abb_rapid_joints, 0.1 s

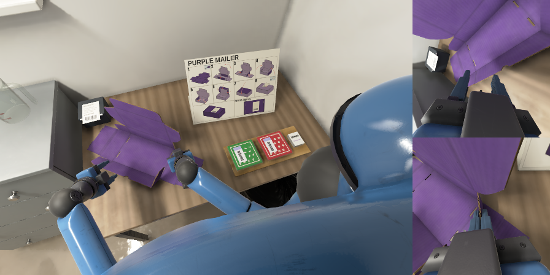R joints -31 -12 107 -25 -58 37, 477 -69 823, 70 0 -72, 0 -100 0, 6. L joints 10 -11 119 26 -73 -101, 490 192 888, 61 -31 -73, -78 -9 -61, 50. Torso joints 689. Base. Camera 90 -28 1599, 46 -21 -86, -42 -91 0
T_ROB_R: MoveAbsJ [-31.1,-11.6,106.9,-24.9,-58.2,37.1], vmax, fine, tool0;
T_ROB_R: g_MoveTo 6.0;
T_ROB_L: MoveAbsJ [9.6,-11.4,118.9,25.5,-72.5,-100.9], vmax, fine, tool0;
T_ROB_L: g_MoveTo 50.2;
Set_torso [689.4];
Set_base [0.0,0.0,0.0];

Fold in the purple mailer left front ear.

T_ROB_R: MoveAbsJ [-31.0,-11.5,106.7,-24.7,-58.0,36.9], vmax, fine, tool0;
T_ROB_R: g_MoveTo 0.1;
T_ROB_L: MoveAbsJ [11.8,-7.5,117.1,27.5,-79.7,-118.9], vmax, fine, tool0;
